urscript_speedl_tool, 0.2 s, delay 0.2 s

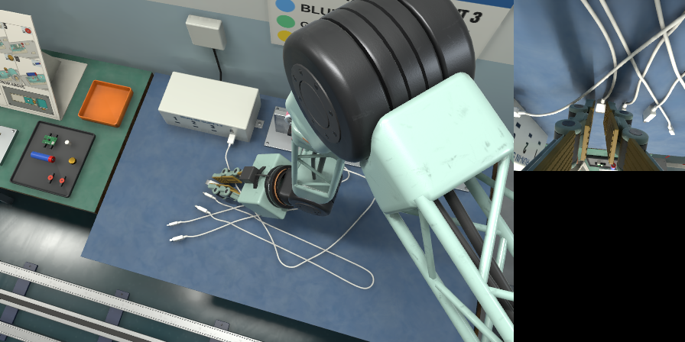R -182 1028 341, -67 69 27, -38 0 -92, 15. Base. Camera 1060, -8 94 34, 100 9 0

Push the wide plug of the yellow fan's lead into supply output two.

speedl(in_tool([0.002, 0.001, 0.001, 0.01, 0.00, -0.02]), a=5)
rq_move(255)
set_base([0.000, 0.000, 0.00])
